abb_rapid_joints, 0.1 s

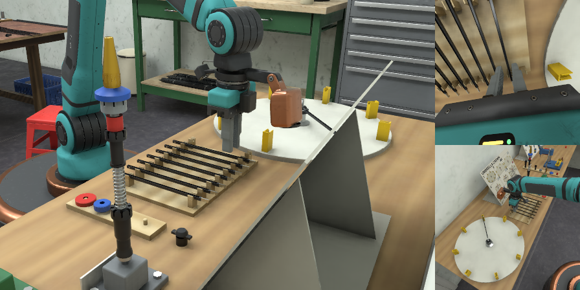R joints 1 12 101 0 67 -18, 756 -14 47, 0 0 -100, -28 96 0, 18. Camera 1351 -613 403, -67 63 -39, 68 73 2
MoveAbsJ [1.3,12.1,100.6,0.3,67.0,-17.7], vmax, fine, tool0;
g_MoveTo 18.0;

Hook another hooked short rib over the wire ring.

MoveAbsJ [1.2,12.2,100.9,0.3,66.6,-17.6], vmax, fine, tool0;
